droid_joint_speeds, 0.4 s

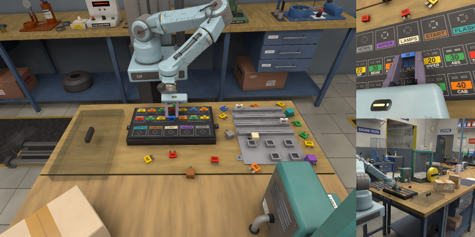R joints -68 73 -63 132 -2 -57 -88, 562 123 917, 82 -3 -58, -2 -100 2, 29. Torso joints 584. Base. Camera 1229 185 1485, -75 -3 -66, 1 100 -5

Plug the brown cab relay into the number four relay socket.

[-0.01, -0.21, -0.12, -0.21, -0.52, 0.51, -0.01, 0.54, 0.000, 0.000, 0.000, 0.000]
